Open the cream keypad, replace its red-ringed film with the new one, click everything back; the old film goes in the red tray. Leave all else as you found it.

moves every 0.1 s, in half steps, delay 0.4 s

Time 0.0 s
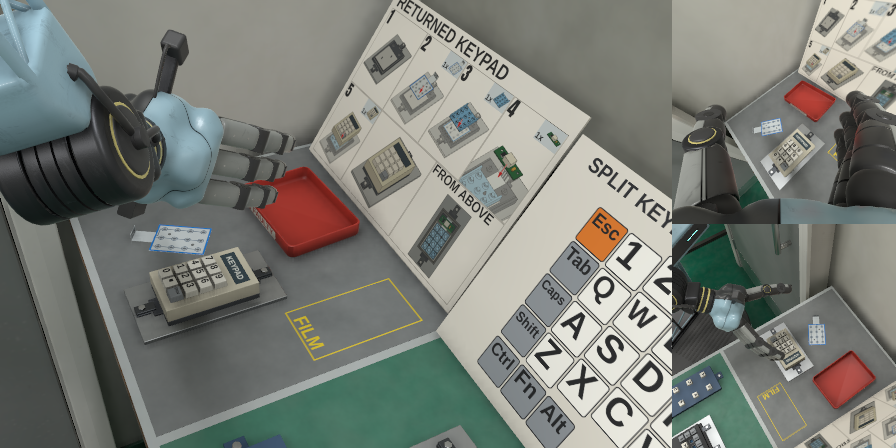C540 R463608407512550586595520475152t500408676i530590678m500590678r470590678e411472314

hold
R500502500498496500500t500503500i500497500m500497500r500497500
R500504500496490500500t500507500i500493500m500493500r500493500
R502508500492480500500t500510500i500490500m500490500r500490500
R504512502488470501500t500510499i500490499m500490499r500490499
R504516502484464499500t500509499i500490499m500490499r500490499
R504518502484462499500t500507500i500490500m500490500r500490500
R502518502484462497500t500506500i500490500m500490500r500490500
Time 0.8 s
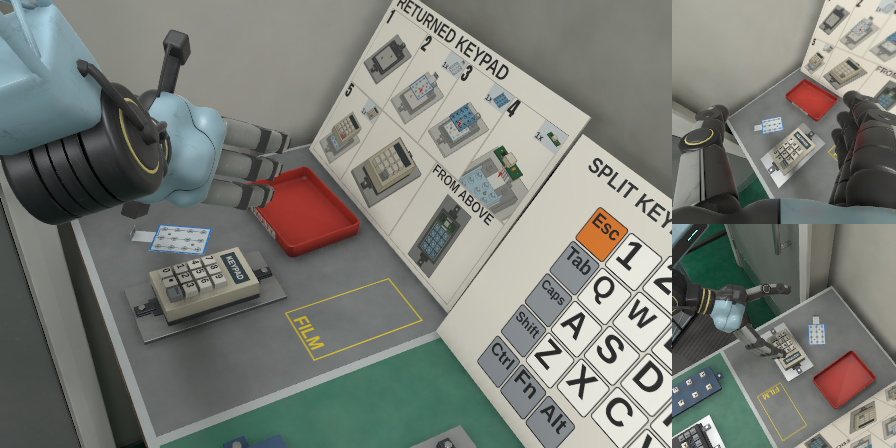C540 R463609407508552585596519479148t500413677i530584679m500584679r470584679e412472314

R502518502484462497500t500507500i500490500m500490500r500490500
R500518502484462495500t500507500i500489500m500489500r500489500
R500518502484462495500t500508499i500489500m500489500r500489500
R500516504484462493500t500508499i500495500m500495500r500495500
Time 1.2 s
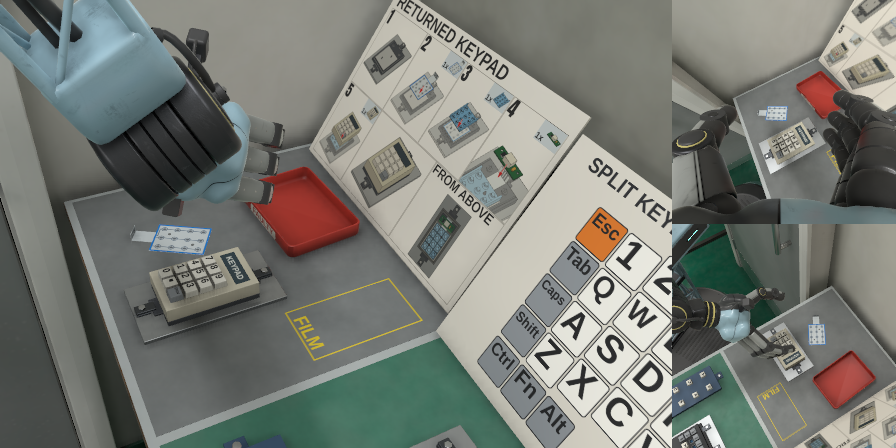C540 R463612408488560579598517501124t500424676i530571678m500571678r470571678e417474315

R500516504486462493500t500509500i500495500m500495500r500495500
R500516504485462491500t500509500
R500518504485462491500t500502500i500496500m500496500r500496500
R500518506487462491500t500514500i500491500m500491500r500491500
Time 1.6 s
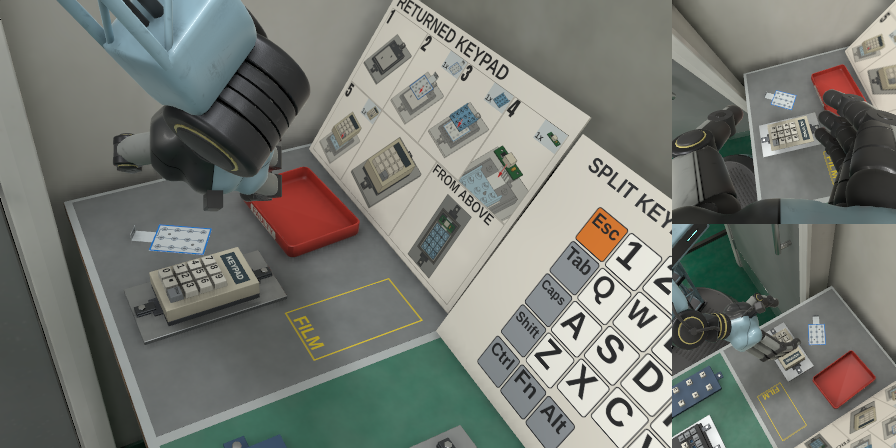C540 R463616408471569567596515525102t500432676i530558678m500558678r470558678e423477319

R498518504487462489500t500501500i500500501m500500501r500500501
R500516504489464489500t500502500i500502500m500502500r500502500
R498516504489464487500i500504500m500504500r500504500
R498518504489464487500
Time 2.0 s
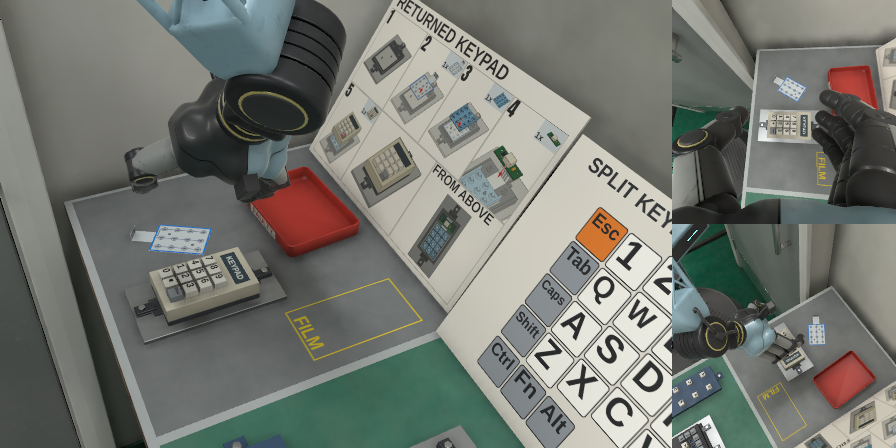C540 R462619408460577550586513549091t500439676i530554678m500554678r470554678e427480326

R496518504489462487500
R496518504491462486500e490512543
R498518504493464484500e475510551
R496516504493464484500e463508558
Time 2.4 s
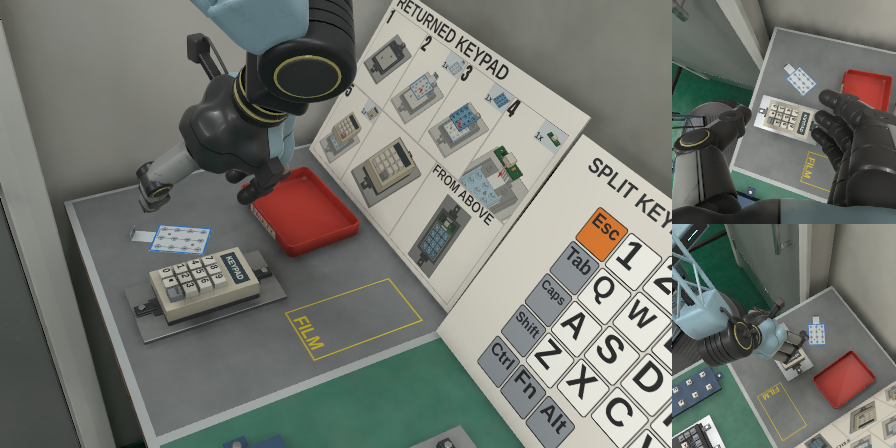C540 R462623408456583534572511569088t500443676i530554678m500554678r470554678e430483332

R494518504493464484500e463508554
R496518504495464484500e465508548
R496518502495464482500e460508546
R496516502497464482500e456506544
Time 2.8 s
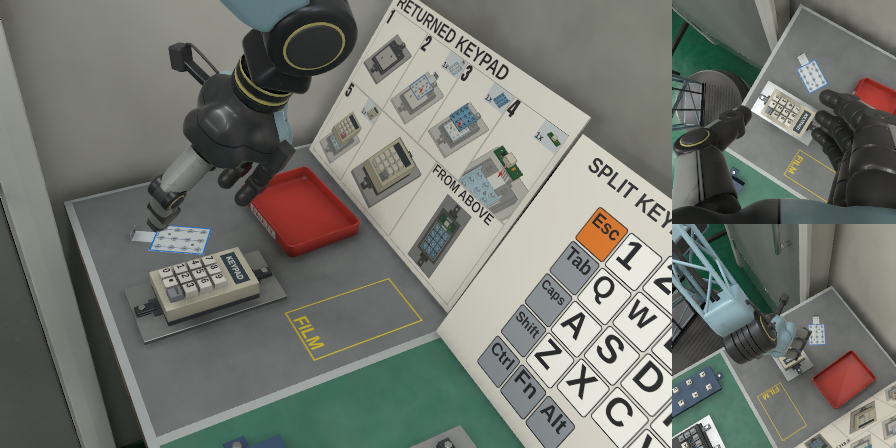C540 R462627409458589518553508584088t500443676i530554678m500554678r470554678e428486340

R496518502497464482500e456506540
R496520502499464482500e458506534
R494520502499464484500e458504530
R494520502501464484500e458504528
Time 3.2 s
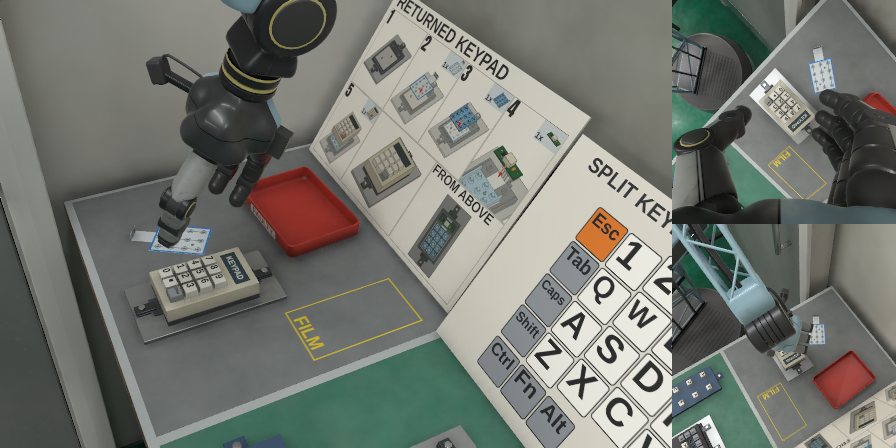C540 R461631409465594505531507595088t500443676i530554678m500554678r470554678e421487351

R496520500503464484500e455502525
R496520500503464482500e455500521
R496518500503464482500e457500518
R496520500505464484500e459500516
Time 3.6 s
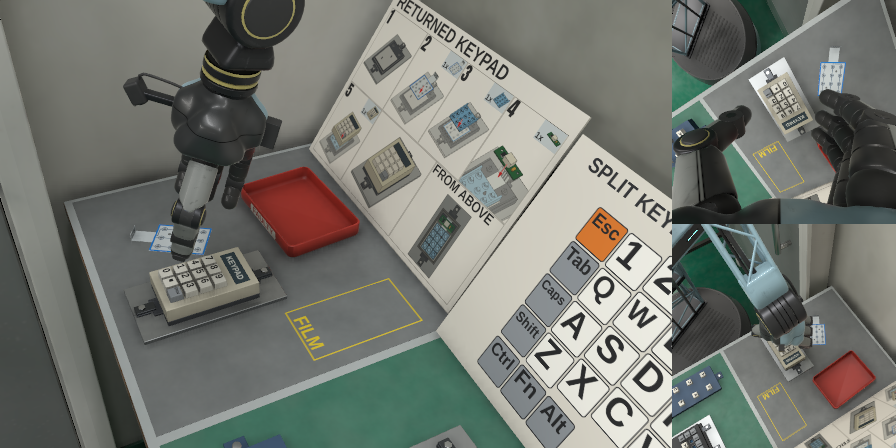C540 R460635409475597497506505600088t500443676i530554678m500554678r470554678e413488358

R496522500507464484500e463500514
R496522500507468486500e465500512
R496520500507470488500e468502510
R498516498505476490500e474502507
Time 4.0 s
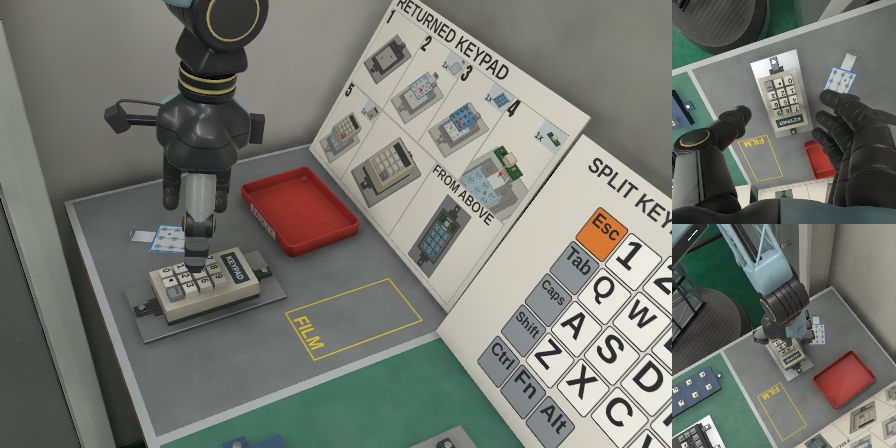C540 R460639409488599495481503598088t500443676i530554678m500554678r470554678e404489362

R498510498504484492500e480500507
R498504500502492496500e488500505
R500502500
hold
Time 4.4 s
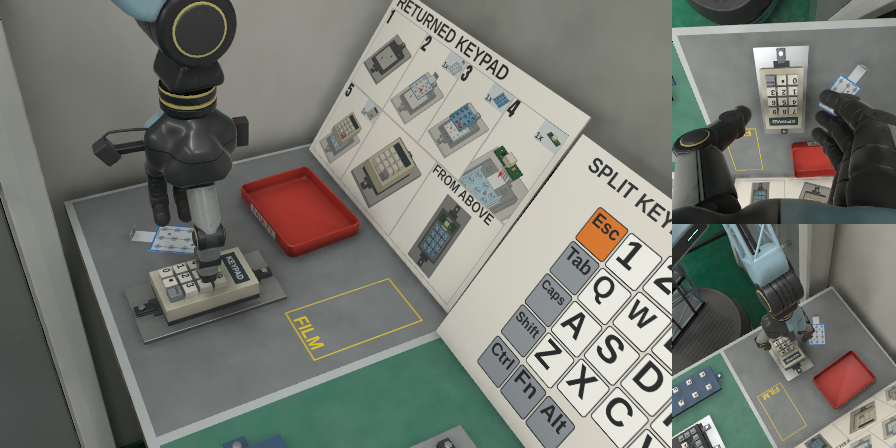C540 R460643409497600499460500591088t500443676i530554678m500554678r470554678e398489365

hold
hold
R502514500e497510516
R506528500500498500500e494522532
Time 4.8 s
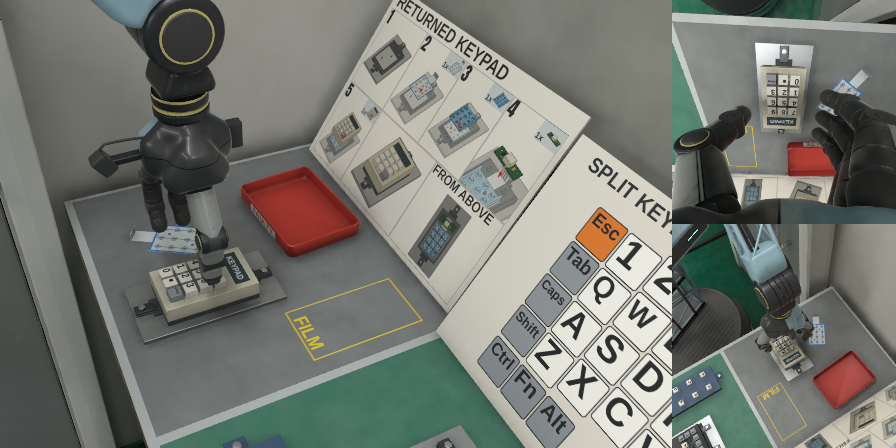C540 R459644409500600500455500589088t500443676i530554678m500554678r470554678e395489366

R506544502e494532544
R506552500e499536546
R504550498e506532538
R502544500
R502530500
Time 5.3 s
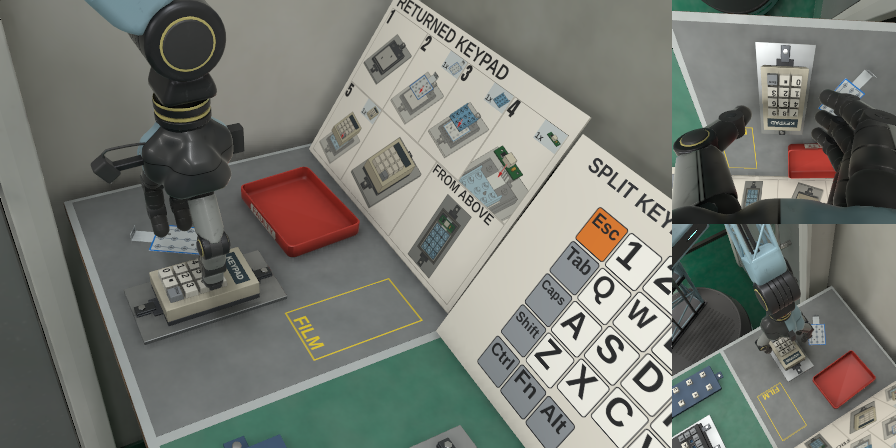C540 R460647409500600500454500589088t500443676i530554678m500554678r470554678e395491369

R500520500
R500510500
hold
hold
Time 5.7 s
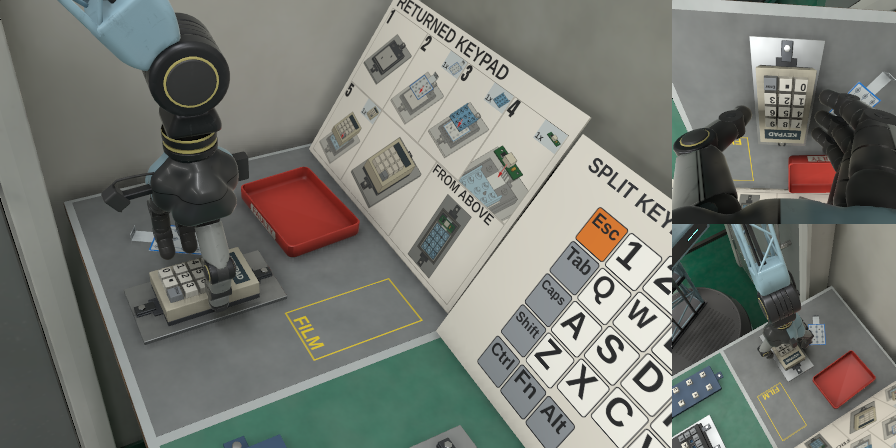C540 R461657409500600499454500589088t500443676i530554678m500554678r470554678e395498377

Rt500501500i500498500m500498500r500498500
Rt500505500i500495500m500495500r500495500
Rt500508500i500492500m500492500r500492500
Rt500511500i500490500m500490500r500490500
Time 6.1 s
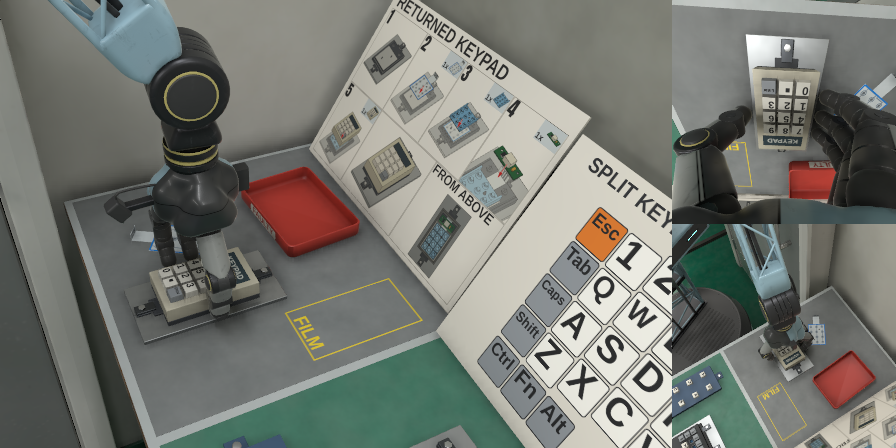C540 R461660409500600500454500589088t500443676i530554678m500554678r470554678e397499378

Rt500501500i500499500m500499500r500499500
Rt500506499i500497499m500497499r500497499
Rt500517497i500492499m500492499r500492499
Rt500528494i500485498m500485498r500485498
Rt500528494i500485498m500485498r500485498
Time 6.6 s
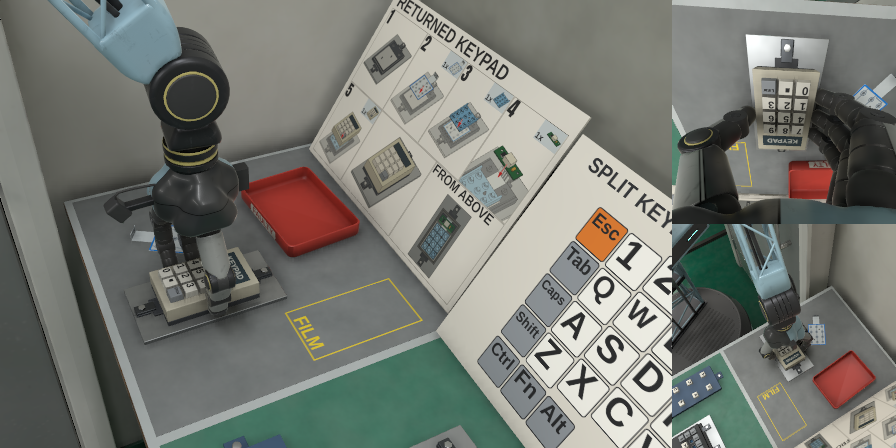C540 R461659409500600500454500589073t500450676i530547678m500547678r470547678e397499378

Rt500530493i500482497m500482497r500482497
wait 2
R500490500
R500482500
R500466498
R504460494
R518464467
R534476434e524474463
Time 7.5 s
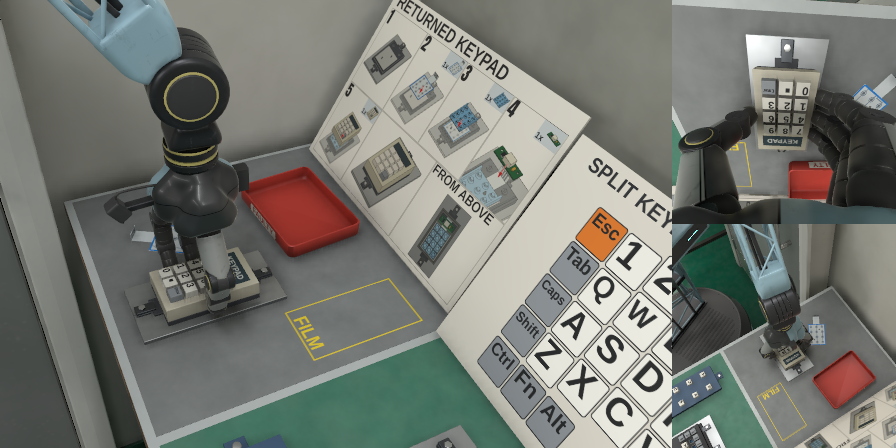C540 R461659409500600500454500589070t500453675i530546678m500546678r470546678e396499378

R549490409500500500500e542476460
R553500403e550484463
R547518407e553496477
R540532422e555506489
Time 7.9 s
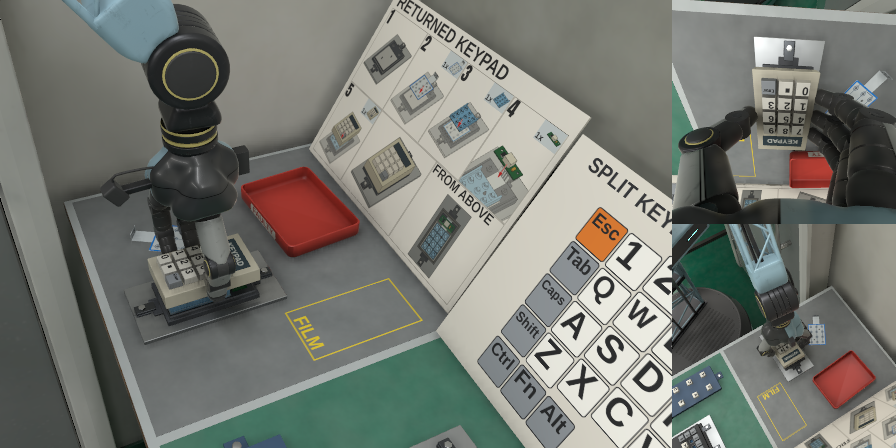C540 R462652407500600500454500589070t500453675i530546678m500546678r470546678e394495374

R523546453e548518505
R509550481e537524516
R500542498e523522519
R500526500e515514513
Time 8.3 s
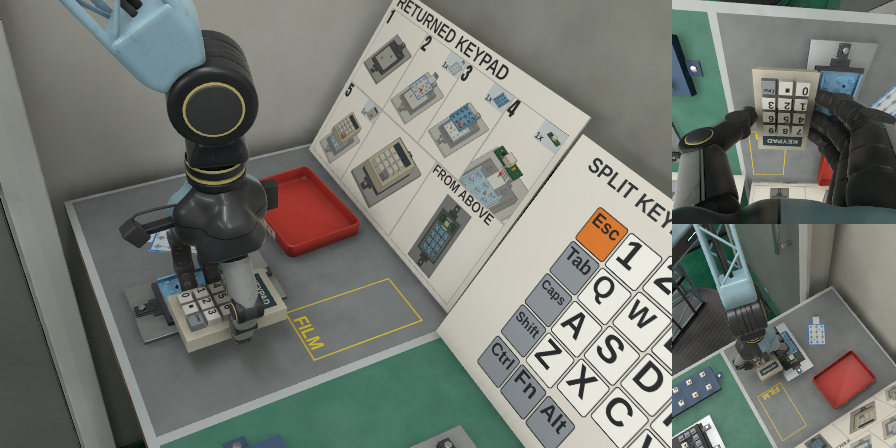C540 R472652389500600500454500589070t500453675i530546678m500546678r470546678e404492366

R500512500e506506506
Re502502500
hold
hold
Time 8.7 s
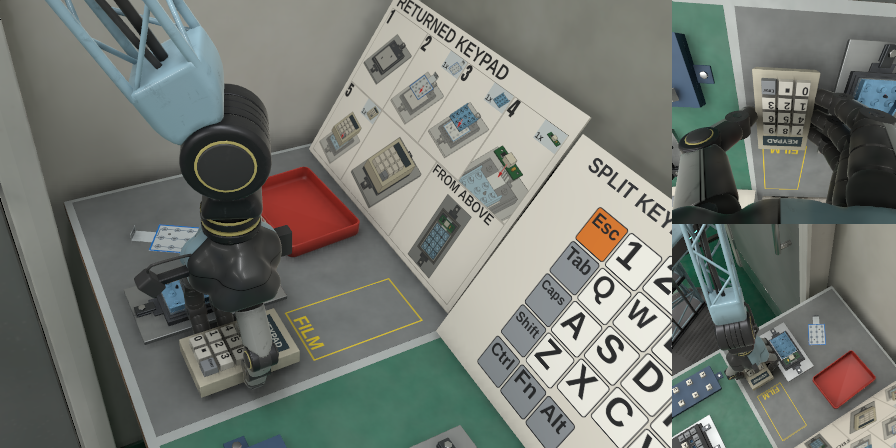C540 R475662383500600500454500589070t500453675i530546678m500546678r470546678e412496369

hold
Rt500515498i500491499m500491499r500491499
Rt500501500i500499500m500499500r500500501
Rt500499500i500501500m500501500r500501500
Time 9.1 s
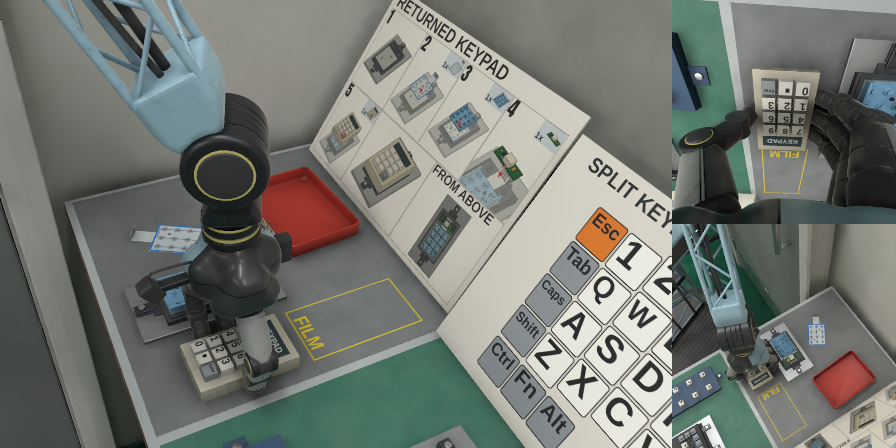C540 R475663383500600500454500589070t500453675i530546678m500546678r470546678e413497369

hold
Rt500500499i500501500m500501500r500501500
Rt500499500i500501500m500501500r500501500
Rt500496500i500505500m500505500r500505500
Rt500495500m500504500r500504500
Rt500497500i500503500
hold
R500488500t500505500i500496500m500496500r500496500
R500470500i500495500m500495500r500495500
R494450508t500505500i500495500m500495500r500495500
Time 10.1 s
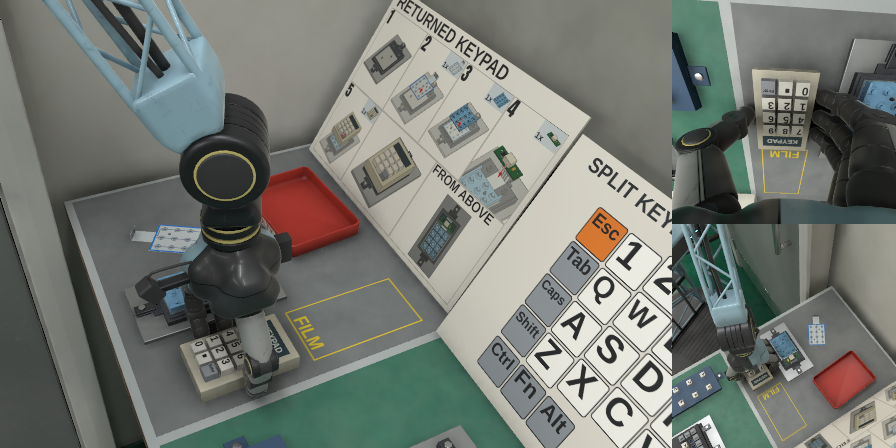C540 R475663383500600500454500589080t500447675i530551678m500551678r470551678e413497369

R485440521t500505500i500495500m500495500r500495500
R468450546t500507500
R450472575502500502500t500501500i500499500m500499500r500499500e448490507
R439494592t500503500i500498500m500498500r500498500e453502521
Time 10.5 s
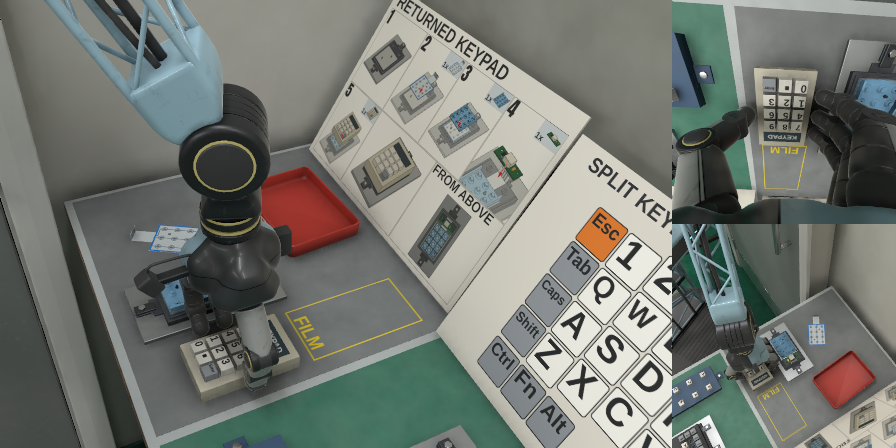C540 R475659383500600500454500589075t500450675i530548678m500548678r470548678e412496368

R437502592t500500501i500499500m500499500r500499500e455508525
R448502575
R465502550502500500500
R481502527
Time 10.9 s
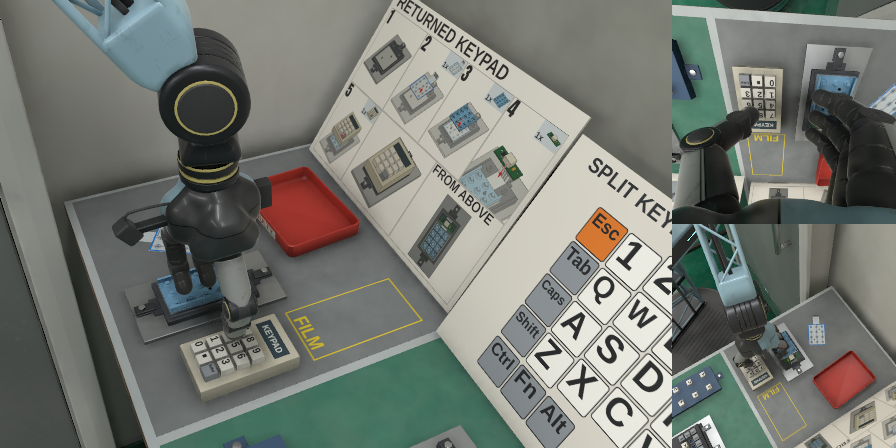C540 R467651394499600501454499589067t500454675i530545678m500544678r470544678e401491367

hold
hold
hold
hold
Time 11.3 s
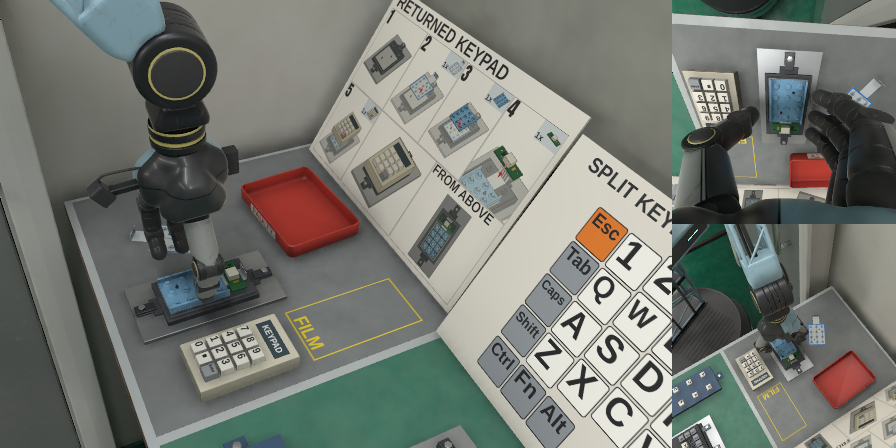C540 R458652407500600501454499589066t500454676i530544678m500544678r470544678e393493371

R500500500
hold
hold
R500512500
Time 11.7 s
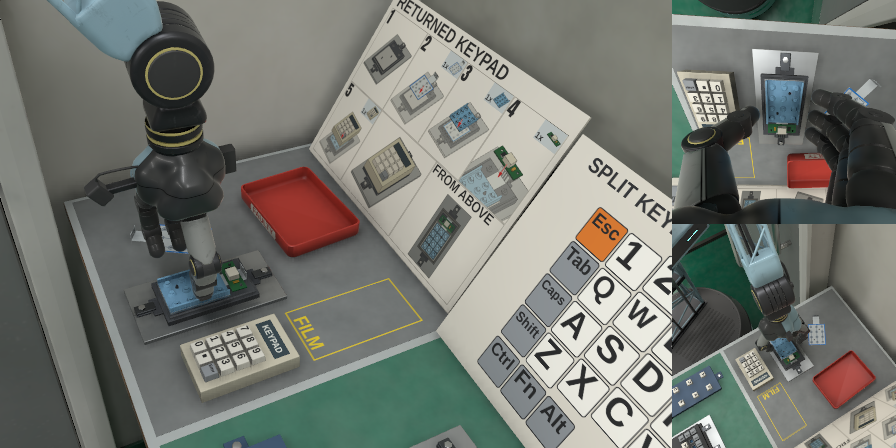C540 R457652408500600502454498589066t500454676i530544678m500544678r470544678e393493371

R500526500
R500536500
R500534502
R500526500
R500518500
R500510500
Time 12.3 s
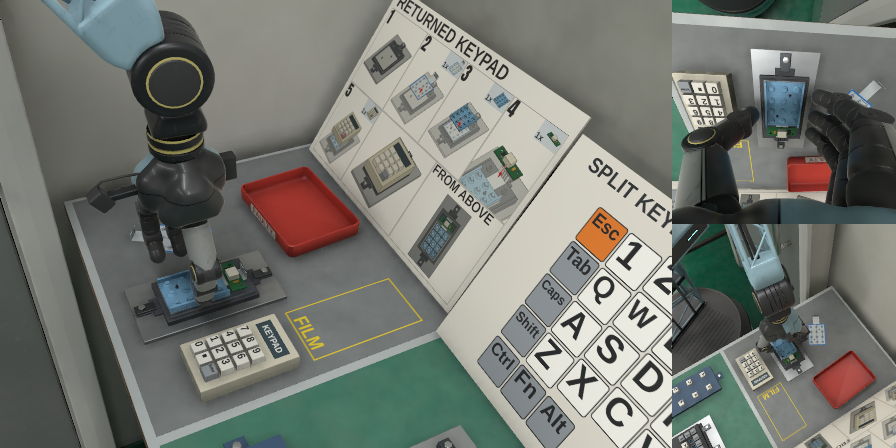C540 R457655408499600502454498589066t500454676i530544678m500544678r470544678e394495373

hold
R500500500
Rt500502499i500499500m500499500r500498500
Rt500506499i500495500m500495500r500495500
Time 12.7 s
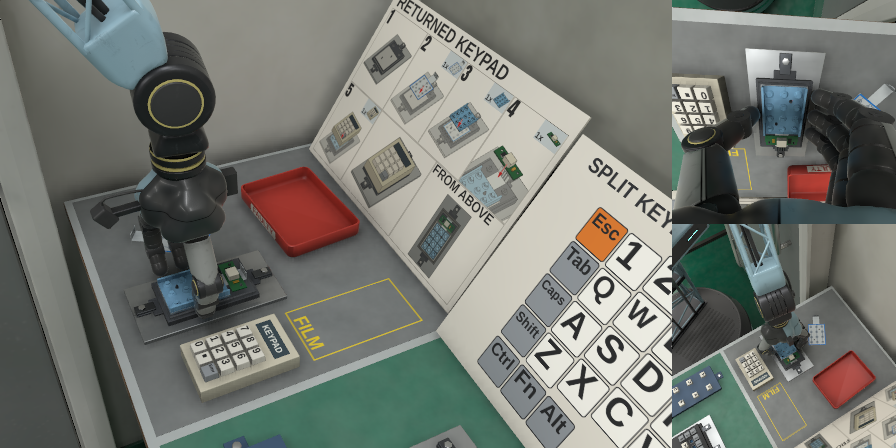C540 R457660408499600502454498589066t500454676i530544678m500544678r470544678e396498376

Ri500492500m500492500r500492500
Rt500505500i500495500m500495500r500495500
Rt500499500i500495500m500495500r500495500
Rt500500501i500500501m500500501r500499500
Rt500503500i500499500m500499500r500499500
Rt500508499i500498500m500498500r500498500
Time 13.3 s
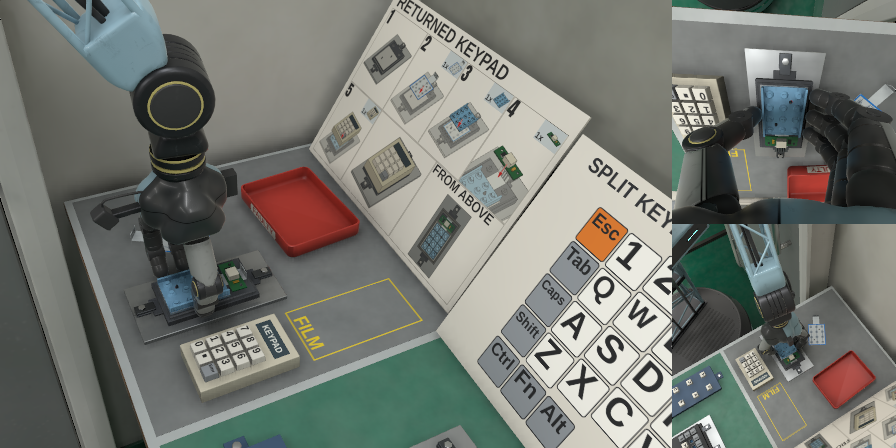C540 R457660408500600502454498589058t500458676i530540678m500540678r470539678e396498376

Ri500498499m500498499r500498499
Ri500497499m500497499r500496499
Ri500496499m500496499
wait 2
R500490500
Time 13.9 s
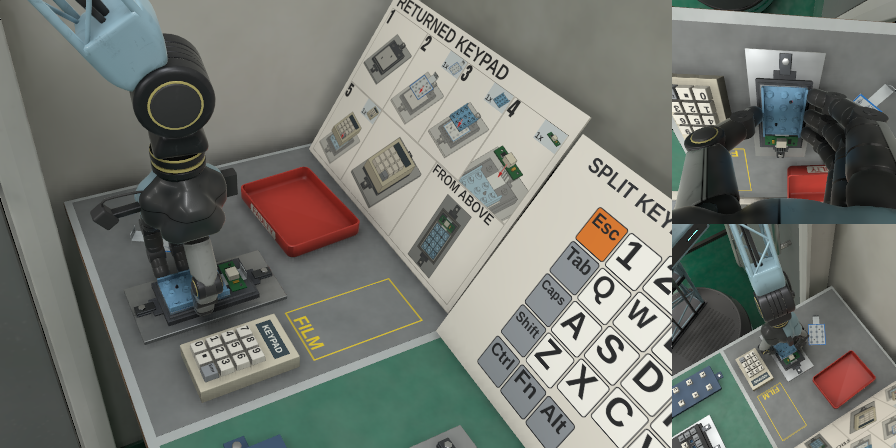C540 R457660408500600502454498589055t500459676i530537678m500537678r470537678e396498376

R500478498
R505460488
R514454471e500470464
R533466442
R545488415500500502500
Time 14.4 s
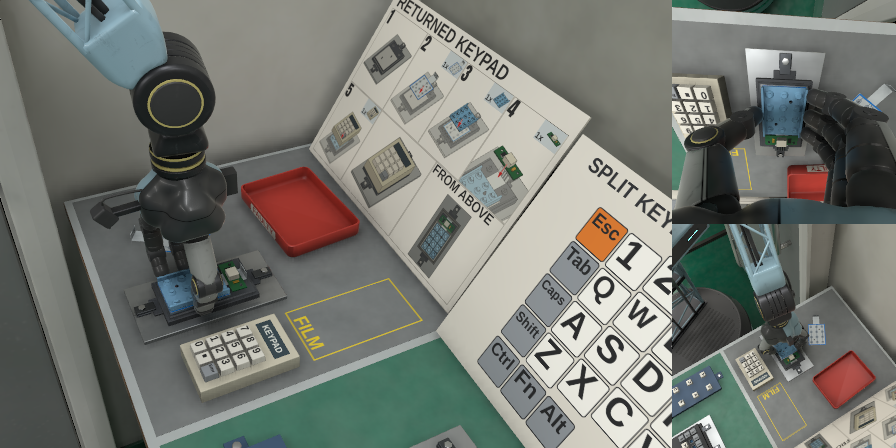C540 R457659408499600502454498589054t500459676i530537678m500537678r470537678e396498376

R553502401
R551504403
R540514426
R525526453e540508492
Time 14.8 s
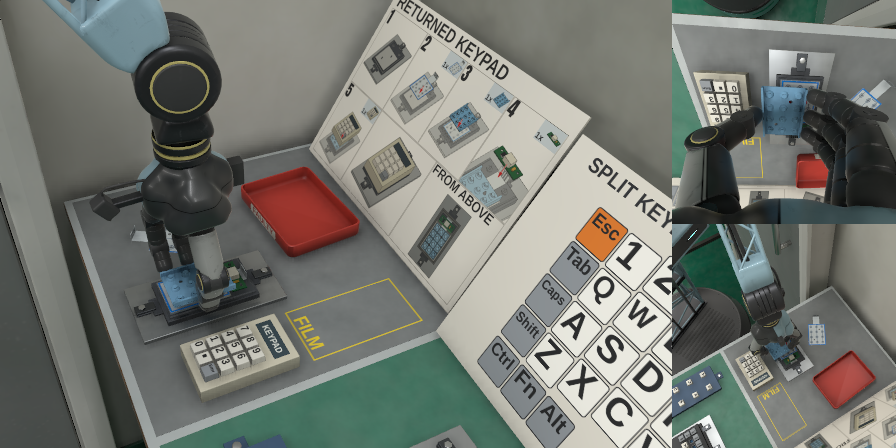C540 R462652400500600502454498589054t500459676i530537678m500537678r470537678e396492370

R511530477e530512502
R504522492
R500510500
hold
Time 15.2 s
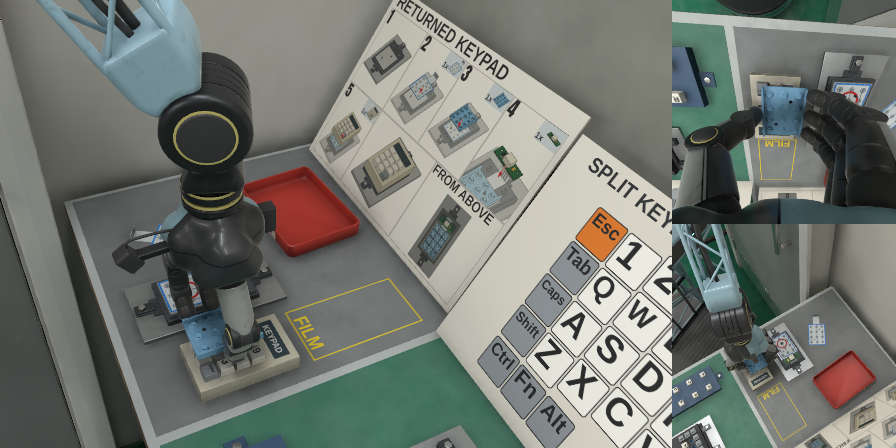C540 R471654383499600503454497589054t500459676i530537678m500537678r470537678e406490364

hold
R500500500
hold
Rt500503500i500499500m500499500r500498500
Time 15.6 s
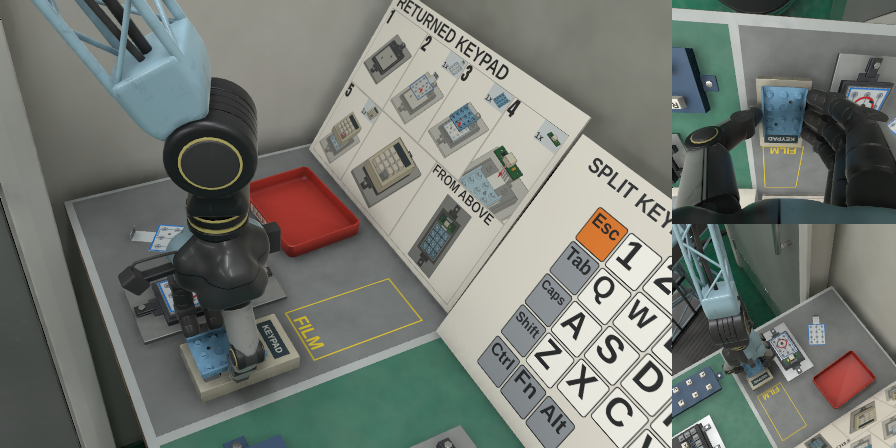C540 R471658381499600502454498589054t500459676i530537678m500537678r470537678e410492364

Rt500499500i500499500m500499500r500500501
Ri500501500m500501500r500501500
Rt500499500
Rt500499500i500502500m500502500r500501500
Rt500499500r500502500
Rt500496500i500503500m500503500r500504500
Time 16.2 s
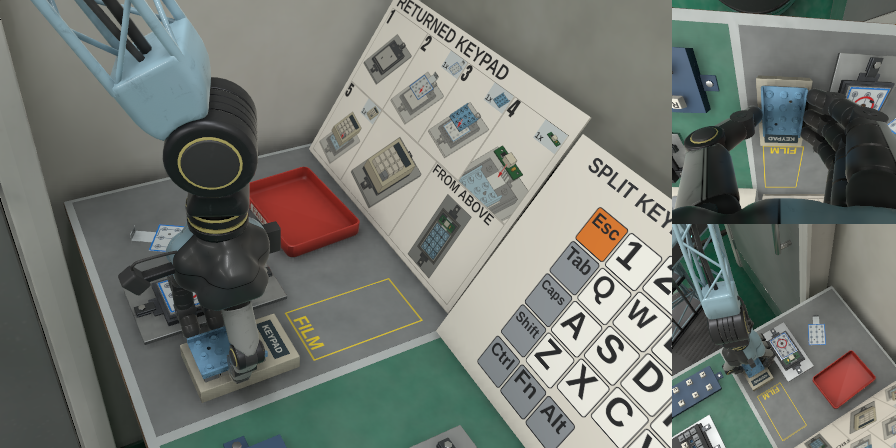C540 R472658381499600502454498589056t500458676i530538678m500538678r470537678e410492364

Rt500497500i500503500m500503500
Rt500498500i500503500m500503500r500503500
hold
R500490500
R500474500t500501500m500501500
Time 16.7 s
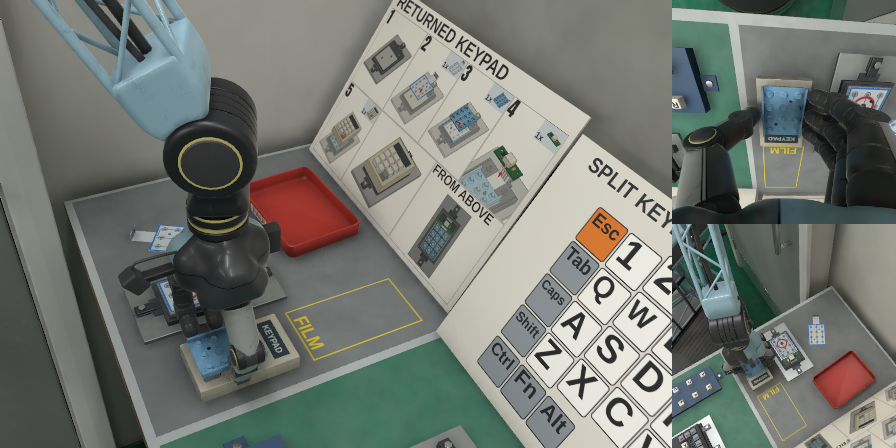C540 R472658381499600502454498589061t500456676i530540678m500540678r470540678e410492364

R500464500
R500464500
R500474500
R500488500
hold
